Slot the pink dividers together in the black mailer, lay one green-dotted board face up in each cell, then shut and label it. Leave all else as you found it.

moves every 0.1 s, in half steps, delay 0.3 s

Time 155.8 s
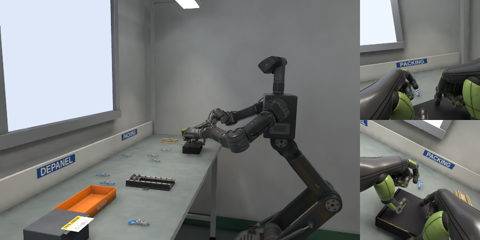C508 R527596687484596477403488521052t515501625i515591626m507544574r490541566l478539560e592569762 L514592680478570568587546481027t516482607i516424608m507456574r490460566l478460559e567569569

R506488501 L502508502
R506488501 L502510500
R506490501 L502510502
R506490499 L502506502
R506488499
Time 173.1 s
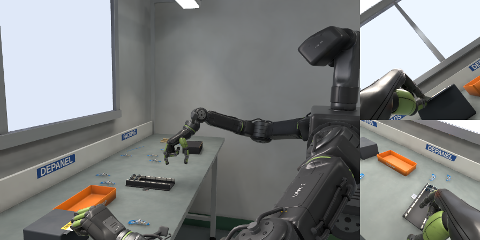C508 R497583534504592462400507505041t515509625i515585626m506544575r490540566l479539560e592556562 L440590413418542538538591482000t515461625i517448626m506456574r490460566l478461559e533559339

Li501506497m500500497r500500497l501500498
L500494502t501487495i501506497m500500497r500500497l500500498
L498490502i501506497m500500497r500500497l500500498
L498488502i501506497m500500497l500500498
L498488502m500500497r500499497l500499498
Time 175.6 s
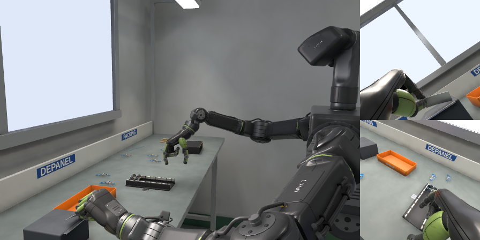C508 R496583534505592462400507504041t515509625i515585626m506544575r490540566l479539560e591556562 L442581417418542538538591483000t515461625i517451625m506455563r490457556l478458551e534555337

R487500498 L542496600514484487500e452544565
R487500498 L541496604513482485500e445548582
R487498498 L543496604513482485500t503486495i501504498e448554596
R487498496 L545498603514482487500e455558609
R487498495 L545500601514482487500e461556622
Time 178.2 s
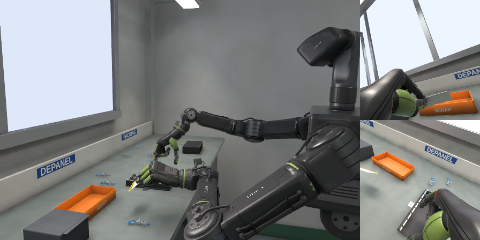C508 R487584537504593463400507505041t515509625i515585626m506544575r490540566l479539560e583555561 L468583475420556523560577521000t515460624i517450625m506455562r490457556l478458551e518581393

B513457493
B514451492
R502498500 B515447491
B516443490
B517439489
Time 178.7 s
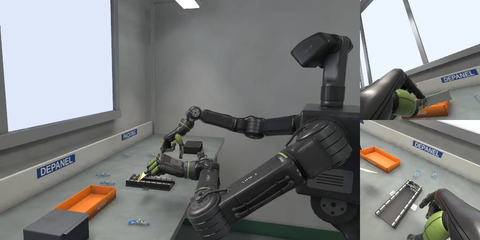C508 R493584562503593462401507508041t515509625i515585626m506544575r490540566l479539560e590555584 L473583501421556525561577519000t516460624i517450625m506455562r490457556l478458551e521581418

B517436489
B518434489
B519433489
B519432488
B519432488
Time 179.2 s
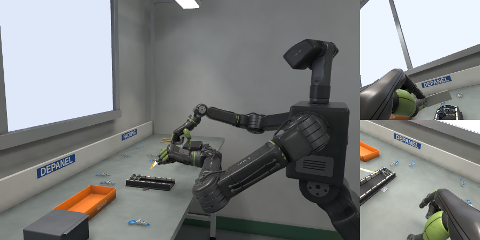C508 R504584601502592462401507512041t515509625i515585626m506544575r490540566l479539560e602555618 L482583541422556528561577517000t516460624i517450625m506455562r490457556l478458551e526581455

B519432488
B519433489
B518436489
B517438489
B516441490
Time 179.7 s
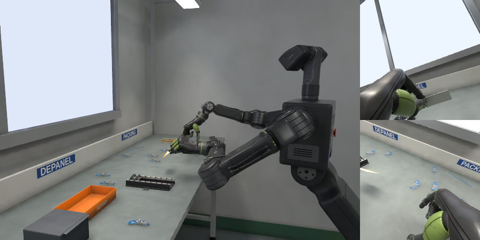C508 R518584644500592462401507516041t515509625i515585626m506544575r490540566l479539560e616555656 L492583584423556532562577514000t516460624i517450625m506455562r490457556l478458551e533581496

B515446491
B514450491
B513454492
B512459493
B510465494
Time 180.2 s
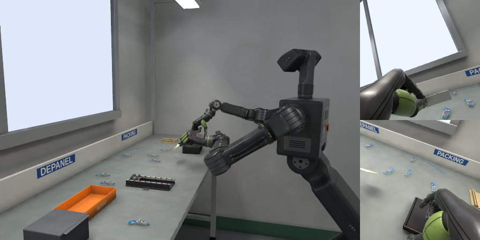C508 R531584679499592462402507520041t515509625i515585626m506544575r490540566l479539560e629555687 L503583620424556534562577511000t516460624i517450625m506455562r490457556l478458551e540581531

B508471495
B506478497
B505484498
B503491498
hold
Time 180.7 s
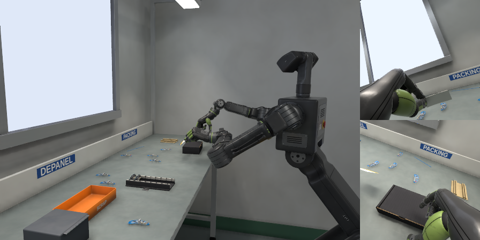C508 R539584699498592462403507522041t515509625i515585626m506544575r490540566l479539560e637555705 L510583641425556536562577510000t516460624i517450625m506455562r490457556l478458551e545581550

hold
hold
hold
hold
hold
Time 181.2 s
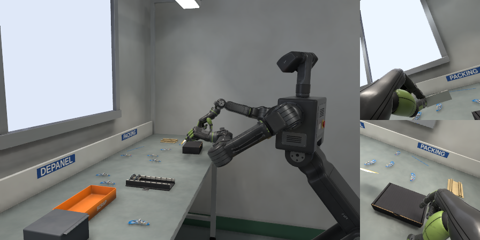C508 R539584701498593462403507522041t515509625i515585626m506544575r490540566l479539560e638555708 L511583643425556536563577510000t516460624i517450625m506455562r490457556l478458551e545581553

L502498500
hold
hold
R492498502 L511498535
R482498504 L521498573
R478498504 L527498593e521502596
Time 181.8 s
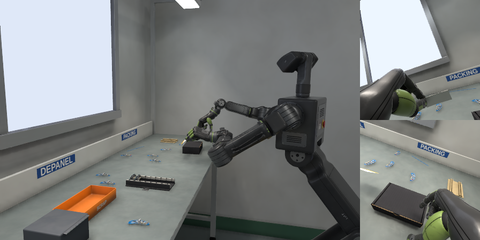C508 R539584701498592462403507522041t515509625i515585626m506544575r490540566l479539560e638555708 L511583643425556536563577510000t516460624i517450625m506455562r490457556l478458551e545581553

R481498506 L526498591e525496593
R482498504 L528500586e530496590
R484498501 L526504580e533494583
R486496501500498500500 L523504573
R488496500 L518502562500500500500
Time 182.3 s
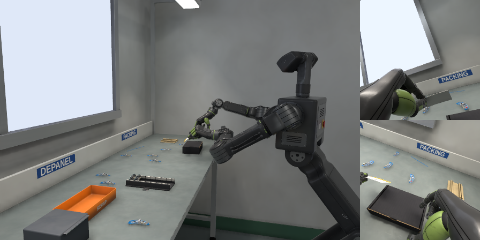C508 R535584703498592462403507522041t515509625i515585626m506544575r490540566l479539560e633553705 L516584663425556536563577510000t516460624i517450625m506455562r490457556l478458551e551581576

R488498500 L516502548
R490498500 L511500533
L506500517502500500500
hold
hold
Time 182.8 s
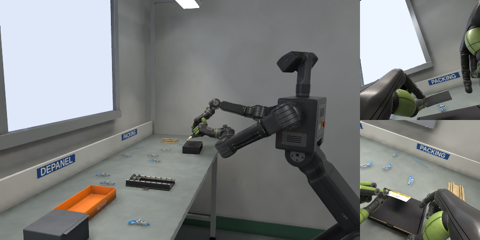C508 R531584704498592462402507521041t515509625i515585626m506544575r490540566l479539560e628552702 L521585681425556536562577510000t516460624i517450625m506455562r490457556l478458551e559580591

hold
hold
hold
R501496496 L501498496
L501498494
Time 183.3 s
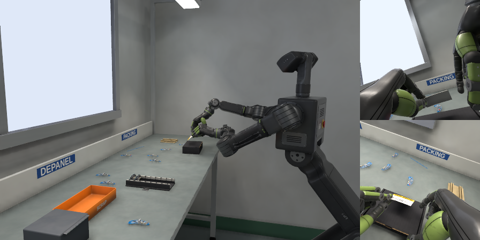C508 R530584704498592462402507521041t515509625i515585626m506544575r490540566l479539560e628552702 L521585682425556536563577511000t516460624i517450625m506455562r490457556l478458551e560580592

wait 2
L500498498
R501498494 L500500498
R500500482 L501508494500504500500
R500506469 L502518489500508500500
R498508462502498500500 L502524487500510500500
R498508460 L502526489500508500500
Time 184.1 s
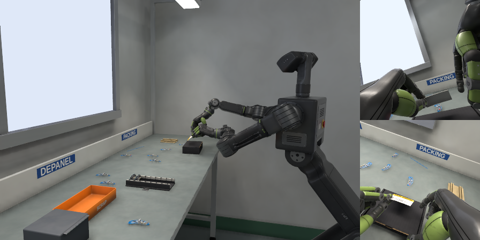C508 R530584703498592462402507521041t515509625i515585626m506544575r490540566l479539560e628552702 L521586682425556536563577511000t516460624i517450625m506455562r490457556l478458551e560580591

R498510462500498500500 L505524493e498506490
R499514465 L507520495
R498518470500498500500 L509514496
R497522474 L507512496
R498522482 L505506497
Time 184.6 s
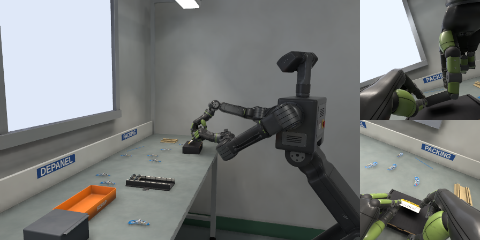C508 R530587694499593462402507520041t515509625i515585626m506544575r490540566l479539560e629556702 L522593680428556541563577507000t516460624i517450625m506455562r490457556l478458551e559583587

R500518490
R499516496
R502518498
R502516498
R502514498
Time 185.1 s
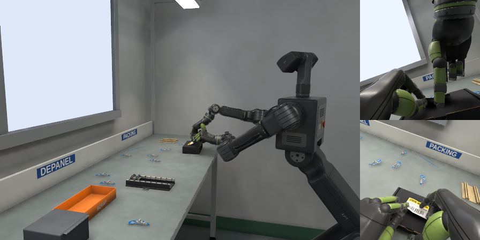C508 R529593689499593462402507519041t515509625i515585626m506544575r490540566l479539560e629559700 L523595680428556540563577507000t516460624i517450625m506455562r490457556l478458551e559584587

R501510496
R502512498
R502512498
Ri499502500
hold
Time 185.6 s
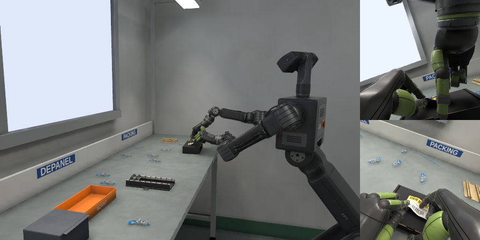C508 R529596689498593462402506519040t515509625i515584625m506544575r490540566l479539560e629561700 L523595680427556540563577507000t516460624i517450625m506455562r490457556l478458551e560584587

Ri499503500
R504512497 Lt502489496i501504498
R504516497i499504500 L500496498t501496499i500501500
R503518495i498504500 L500494498t500501500i500499500
Ri498505500 L500494498t500503500i499497501
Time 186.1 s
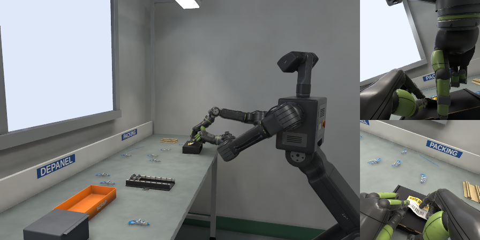C508 R529596689497593462402505519040t515508625i516583625m506544575r490540566l479539560e629561700 L523595680427556540563577507000t516460624i517450625m506455562r490457556l478458551e560584587

R504518497 L499494496t500505500i499495501
Ri498506500 L503494493t500513499i497482500m500501505r500502504l501502503
L504494489t500513499i498484501m500501506r500501503l500501503
Ri498507500 L505496485t499511499i499489500r500502507l500501504
L509494482t498505498i500499499r500500504l500501502
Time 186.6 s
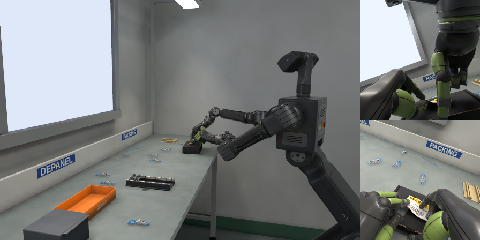C508 R529596689497593462402504519040t515508625i515583625m506544575r490540566l479539560e629561700 L523594680428556540563577507000t516465625i516447626m506455563r490457556l478458551e559584586

Ri498507500 L508496480m500500502l501502504
Ri498509499 L506496478t495499499m500500502r500500502
Ri497510499 L504496479t495497500i500501500m500500502r500500502l501501503
Ri497511499 L504496479t493495500m500500502r500500502
Ri496512499 L504496477t492494499m500500502r500500502
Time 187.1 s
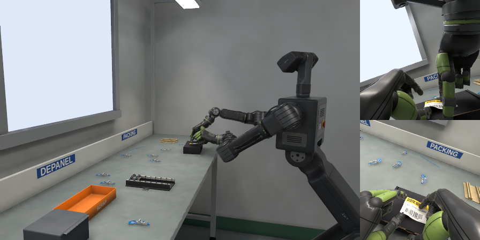C508 R528596689497592462402504518039t515508625i516582626m506544575r490540566l479539560e629561700 L524594677427556541563577507019t519480624i515436625m506456569r490459563l478461557e558585584

L503496475t491494499m500500502l500500501
R504518501i495510499 Lt491493499m500500502r500501501
Lm500500502
L501498494t493494498
hold
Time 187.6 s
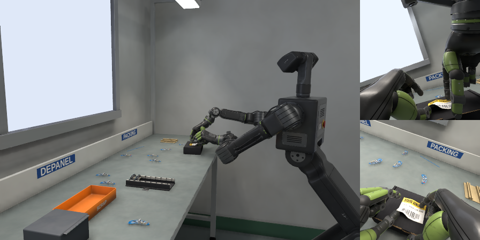C508 R528596689497592462402504518042t515508625i516586625m506544575r490540566l479539560e629561700 L525593673427555541563577507016t517477625i515437626m506456572r490459566l479461559e557586580

Ri495506500 Lt494496498
L501500494t502499501
R503522504i496505500 L499500494t505499502
Ri496504499 L500500492
R505524503 L500500490
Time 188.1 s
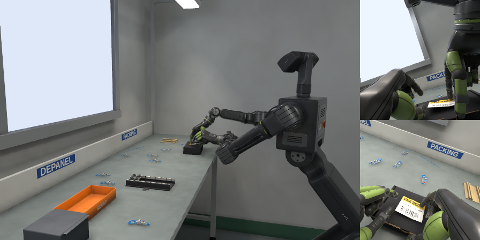C508 R529596688496592462402504518042t515508625i515588625m506544575r490540566l479539560e629561700 L525593672427555541563577507009t509470623i515437626m507456574r490460566l478461560e557586580

L500500492t501500500
Ri497504499 Le493494497
hold
hold
Ri497503500
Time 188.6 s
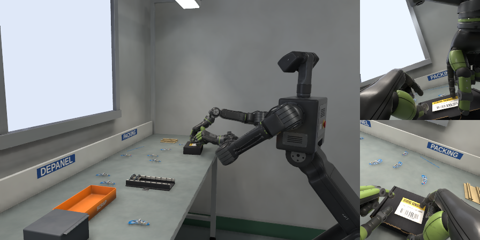C508 R528596688496592462402503518042t515508625i514587625m506544575r490540566l479539560e629561700 L525593670428556540563577507008t515470625i515437626m507456574r490460566l478461560e556586578

hold
hold
Ri497503500 L500500502
hold
Ri497502500
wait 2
L489500496
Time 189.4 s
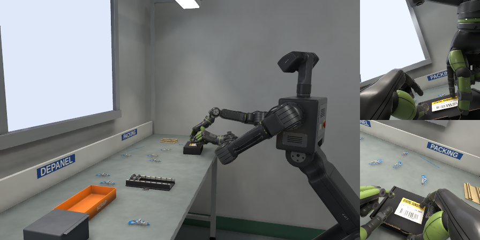C508 R528596688496592462402503518041t515508625i515586625m506544575r490540566l479539560e629561700 L525593670427556540563577507008t515470625i515437626m507456574r490460566l478461560e556585579

L478500492
Ri498502500 L471500489
L473502489
Ri498501500 L480506492
R507522503 L484512493
R507512503 L491516496
R507504503i497501500 L498516498
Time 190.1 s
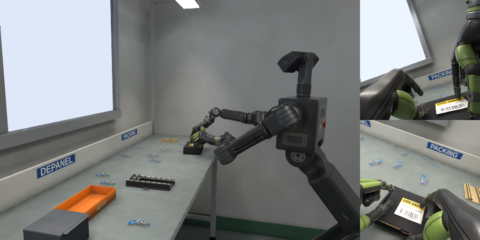C508 R528596689496592462402503518041t515508625i515586626m506544575r490540566l479539560e629561700 L519594668427556540563577507008t515470625i515437626m507456574r490460566l478461560e554585575

R507504503
Lt499505501
Lt499507501
Ri499498500 Lt499508502
R504506499 Lt498510502
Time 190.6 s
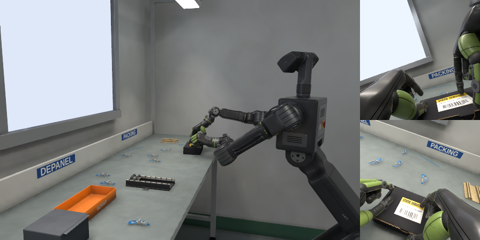C508 R529596689498593462402505519042t515508625i514588626m506544575r490540566l479539560e629561700 L518596668428556541563577507003t516464623i515437626m507456574r490460566l478461560e554586574

R502506489i499497500 Lt498511502
R501506475 Lt498511502
R500506461i501496500e500498498 Lt498512502
R498506451 L500506498t498513502
R498506449 Lt498514502
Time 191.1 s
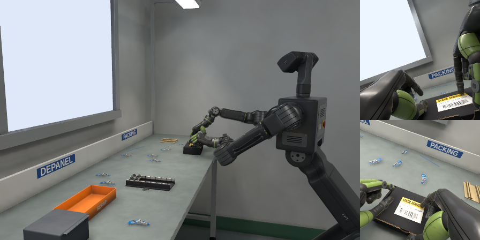C508 R529595688498593462402505519042t515508625i513587625m506544575r490540566l479539560e629561700 L518596668427556541563577507003t516465623i515437626m507456574r490460566l478461560e554586574

R502506449i502498500 Lt498514502
R519506462i502499500 Lt498515503
R533506479
R532504506i501499500 Lt497516503
R524504528i500499500 Lt497516502
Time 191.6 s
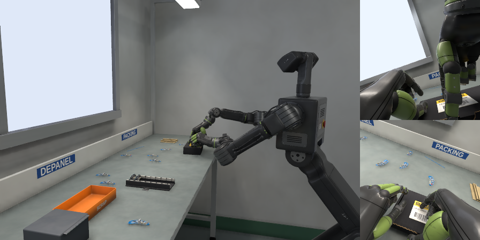C508 R529596677498593463402506519040t515508625i514584625m506544575r490540566l479539560e629562700 L518596668427555541563577507005t516466623i515437626m507456574r490460566l478461560e554585574

R515504544 Lt497517502
R509502547i499500500
R503502544 Lt496518502
R495502538i498501500
R482502520 Lt496518502
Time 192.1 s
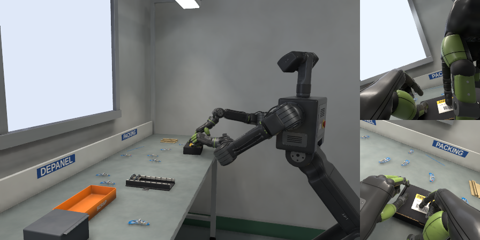C508 R534596681498593462402506519040t515508625i516584625m506544575r490540566l479539560e634562703 L518596667427555541563577507006t516467624i515437626m507456574r490460566l478461560e554585574

R471502500i498503500 Lt496519502
R474502485i498506500
R487504474i499506500 Lt496520502
R498504480i499506500
Ri500506500 Lt496521502
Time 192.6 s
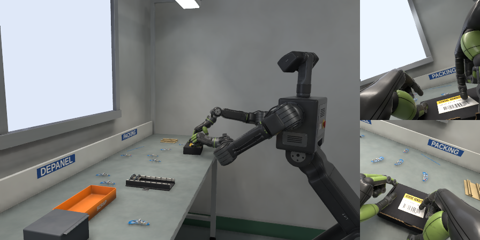C508 R530596687498592462402506519039t515509625i515581625m506544575r490540566l479539560e630561700 L518596668427555541563578507006t515467624i515437626m507456574r490460566l478461560e554585574

Ri501506501
Lt496521501
R499504494i501506500 L502510500t497527500i500495500
R499496494i501507500 L502502500t497535499i500489500
R499484494 L504490499t497536499
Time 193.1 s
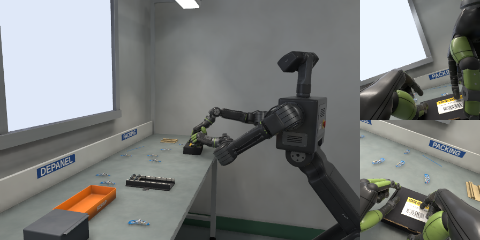C508 R530596685498593462402506519040t515509625i514583626m506544575r490540566l479539560e630561700 L518596668427555541563578507007t515468624i515437626m507456574r490460566l478461560e554585574

R500468498i501504500 L505478497t498533499
R505456505i500497500 L509468494e489486498
R515454522i500496500 L519462482e485486489
R522456536i500496500 L528458466t499509499
R525456544 L532458455t501488501
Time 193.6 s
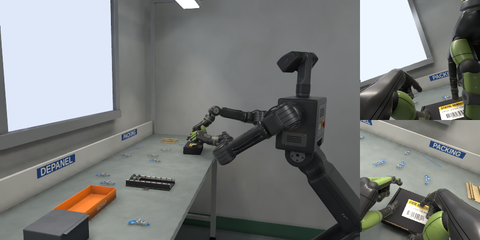C508 R529592684499593462402507519043t515508625i515590626m506544575r490540566l479539560e629558701 L517591667427556541563577507033t515490624i515426626m507456574r490460566l478461560e552583574

R523458544 L533460451t502479502
R523460544e513474514 L533462451t502481501
R523460544 L529464453t501488500
R516476527 L519476472
R505490507
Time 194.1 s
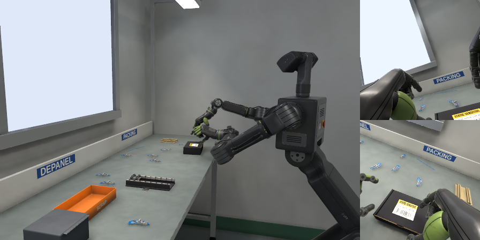C508 R534581695499593462402507519041t515508625i515585626m506544575r490540566l479539560e633553705 L525581658428556541563577506033t514489625i515426626m507456574r490460566l478461560e549583567

L500498498
hold
hold
hold
L504496497
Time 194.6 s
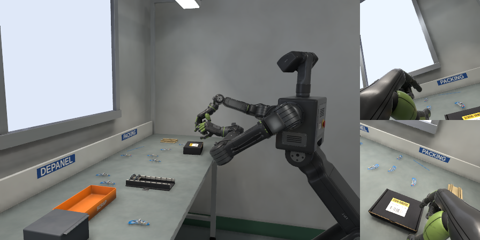C508 R537577700499593462402507519041t515508625i515585626m506544575r490540566l479539560e634551706 L528577653428556540563577506025t515481624i515426626m507456574r490460566l478461560e549582565

Le494494501
hold
hold
hold
R502498498
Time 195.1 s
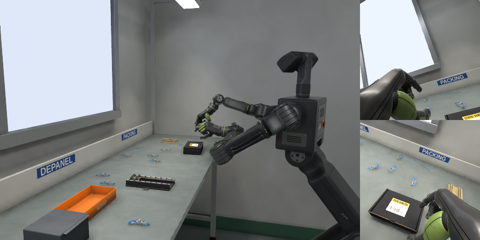C508 R537577700499593462402507519041t515508625i515585626m506544575r490540566l479539560e634551706 L528577653427556541563577507025t515481624i515426626m507456574r490460566l478461560e548582566

hold
hold
L502498498
hold
hold
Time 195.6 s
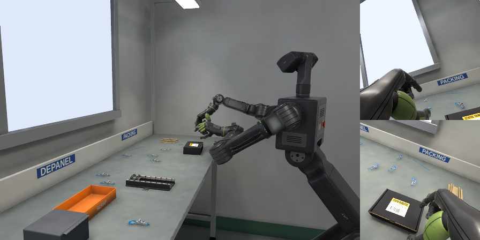C508 R537577700499593462402507519041t515508625i515585626m506544575r490540566l479539560e634551706 L528577653427556540563577507025t515481624i515426626m507456574r490460566l478461560e548582566

hold
hold
hold
hold
hold
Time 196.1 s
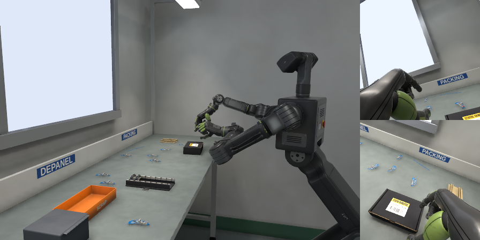C508 R537577700499593462402507519041t515508625i515585626m506544575r490540566l479539560e634551706 L528577653427556540563577507025t515481624i515426626m507456574r490460566l478461560e548582566

done
